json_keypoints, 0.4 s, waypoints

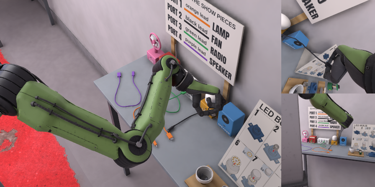R 394 -606 238, -42 -44 -79, 60 -79 12, 6, tips 18 32 107, 18 60 108, 6 45 63, -10 43 56. Base. Camera -307 -742 1127, 59 33 -74, 41 -91 -8
{"arm": {"points": [445.0, -552.9, 332.3, 386.3, -596.1, 236.0, 401.8, -616.4, 239.2], "thumb": [17.7, 32.1, 106.6], "index": [18.1, 60.1, 107.6], "middle": [6.3, 45.4, 63.3], "ring": [-10.4, 43.2, 56.4]}, "base": [0.0, 0.0, 0.000]}

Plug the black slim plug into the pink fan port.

{"arm": {"points": [512.5, -451.4, 370.7, 478.1, -476.5, 258.1, 492.0, -490.8, 258.8], "thumb": [17.3, 34.3, 104.5], "index": [19.1, 55.0, 104.9], "middle": [6.3, 45.4, 63.4], "ring": [-10.4, 43.3, 56.4]}, "base": [-0.1, 0.0, 0.000]}
